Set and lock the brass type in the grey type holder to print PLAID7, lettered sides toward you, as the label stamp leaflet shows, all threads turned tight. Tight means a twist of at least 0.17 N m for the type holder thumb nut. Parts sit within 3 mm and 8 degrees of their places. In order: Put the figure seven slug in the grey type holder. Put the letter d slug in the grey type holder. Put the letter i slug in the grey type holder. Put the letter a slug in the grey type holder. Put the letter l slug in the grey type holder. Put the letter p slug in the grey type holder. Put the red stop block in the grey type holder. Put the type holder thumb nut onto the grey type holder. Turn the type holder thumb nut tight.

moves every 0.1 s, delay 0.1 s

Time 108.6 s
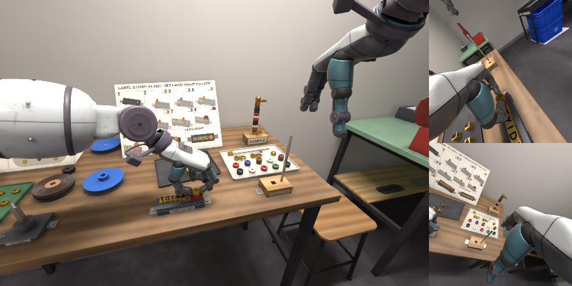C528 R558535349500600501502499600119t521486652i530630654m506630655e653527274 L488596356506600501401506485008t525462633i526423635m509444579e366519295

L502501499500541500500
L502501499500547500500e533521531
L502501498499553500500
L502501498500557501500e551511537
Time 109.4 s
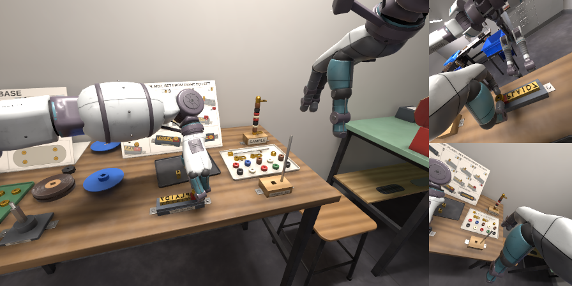C528 R558535349500600501502499600119t521486652i530630654m506630655e653527274 L489596354505600495471506596008t524463633i526424635m509444579e394533318

L500500498501557503500e549475516
Re500501500 L499500498502557502500e547453509
L498500498502556502500e540445502
L498499498502549502500e530454498
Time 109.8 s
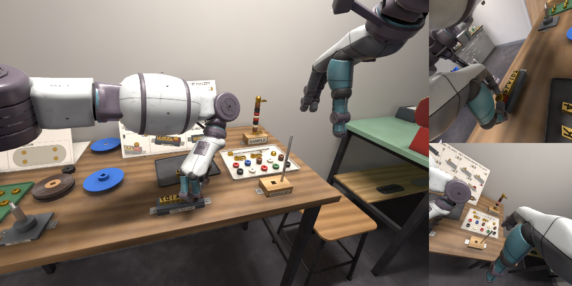C528 R558535349500600501502499600119t521486652i530630654m506630655e653527274 L489596353501600495549504587008t525463633i527424634m509444579e412523324

L498499499502540502500e519472498
L498500500502528502500
L498499500502517502500
L498500500502509501500
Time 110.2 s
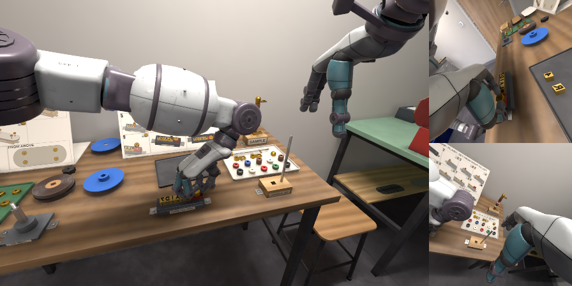C528 R558535349500600501502499600119t521486652i530630654m506630655e653527274 L489597353497600496586504552008t525463633i527424635m509444579e420511324

L499500500501505501500
hold
hold
L499499500502500500500
